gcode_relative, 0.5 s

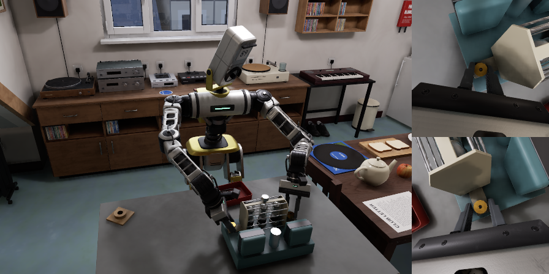R 636 -99 77, 7 50 -86, 99 -15 0, 33. L 624 136 76, 44 -23 -87, -47 -88 0, 23. Base. Camera 1403 -371 856, -86 20 -47, 21 98 1

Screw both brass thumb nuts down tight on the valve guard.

T1 G91 G1 X-1.6 Y1.4 Z0.6 A0.1 B0.3 C-33.8 S0.1
T2 G91 G1 X2.2 Y1.4 Z0.4 A-0.1 B0.0 C-34.0 S0.2
